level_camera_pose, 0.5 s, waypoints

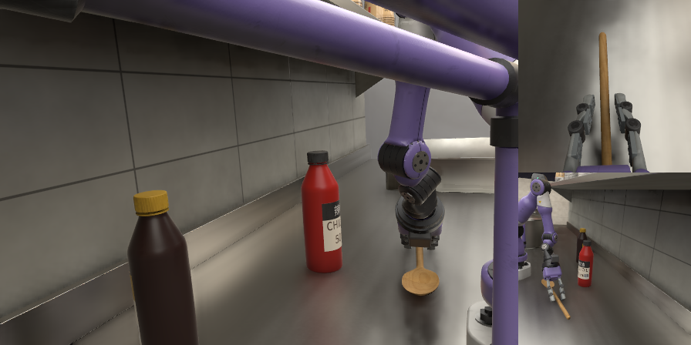R 267 259 652, 28 67 69, 93 0 -37, 27. Camera 1126, -1 16 99, 100 8 0
R567565413528567569593500463027

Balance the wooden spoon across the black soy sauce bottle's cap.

R566563413528567569593500463000
